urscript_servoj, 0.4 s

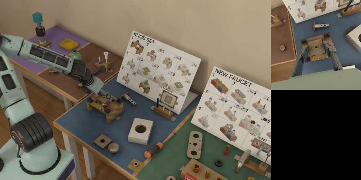R joints 112 -55 103 134 103 40 115, 503 1 913, 49 -11 -86, -24 -97 -1, 59. Torso joints 356. Base. Camera -475 -615 1963, 68 31 -66, 42 -91 1
servoj([1.9498, -0.9531, 1.7978, 2.3465, 1.8016, 0.6916, 2.0113])
rq_move(146)
set_torso([0.356])
set_base([0.000, 0.000, 0.0000])

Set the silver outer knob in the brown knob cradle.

servoj([1.9677, -0.9791, 1.8301, 2.3515, 1.8631, 0.6978, 1.9713])
rq_move(163)
